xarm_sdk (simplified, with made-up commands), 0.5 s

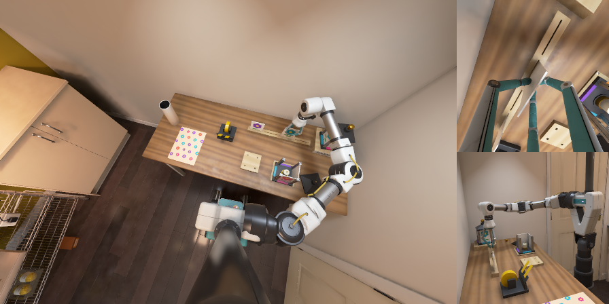R 618 -312 943, 0 0 -100, -99 12 0, 0, tips 0 -9 199, 5 3 199, -4 3 199. Base. Camera 57 1 1871, 35 7 -93, 19 -98 -1
arm.set_servo_cartesian([618.2, -312.2, 943.4, -180.0, -0.3, -96.8])
arm.set_gripper_position(2)
arm.move_thumb(0.0, -9.3, 198.9)
arm.move_index(4.7, 2.6, 199.0)
arm.move_middle(-4.3, 2.5, 199.0)
base.move(0.0, 0.0, 0.0)

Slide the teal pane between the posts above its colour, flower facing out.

arm.set_servo_cartesian([519.0, -294.2, 1024.3, -181.4, -1.4, -131.8])
arm.move_thumb(0.0, -2.0, 196.4)
arm.move_index(-4.7, -2.9, 194.9)
arm.move_middle(4.5, -2.9, 195.1)
base.move(0.1, 0.0, 0.0)
